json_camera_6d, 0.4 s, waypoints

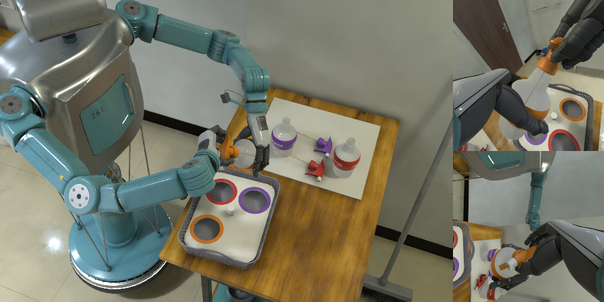R -1 -2 1283, 55 13 82, -30 -89 35, 45, tips 14 17 125, 21 77 126, 4 77 125. L 56 22 1379, -36 73 59, -56 -67 49, 83, tips 16 5 123, 21 -102 125, 4 -83 127. Base. Camera 2151, 0 -64 -77
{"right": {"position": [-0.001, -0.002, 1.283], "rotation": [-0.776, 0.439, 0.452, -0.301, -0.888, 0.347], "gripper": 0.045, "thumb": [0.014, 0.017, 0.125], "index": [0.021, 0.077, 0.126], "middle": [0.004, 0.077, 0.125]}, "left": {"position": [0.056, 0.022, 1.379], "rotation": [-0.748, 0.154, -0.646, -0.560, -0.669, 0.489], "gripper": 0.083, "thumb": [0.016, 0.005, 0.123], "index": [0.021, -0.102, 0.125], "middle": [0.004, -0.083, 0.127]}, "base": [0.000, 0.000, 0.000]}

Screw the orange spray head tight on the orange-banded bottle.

{"right": {"position": [-0.002, -0.005, 1.283], "rotation": [-0.789, -0.238, 0.566, 0.264, -0.964, -0.038], "gripper": 0.044, "thumb": [0.016, 0.018, 0.124], "index": [0.021, 0.077, 0.126], "middle": [0.004, 0.077, 0.125]}, "left": {"position": [0.061, 0.025, 1.376], "rotation": [-0.656, 0.226, -0.720, -0.745, -0.349, 0.569], "gripper": 0.068, "thumb": [0.016, -0.013, 0.125], "index": [0.020, -0.089, 0.129], "middle": [0.004, -0.075, 0.125]}, "base": [0.000, 0.000, 0.000]}
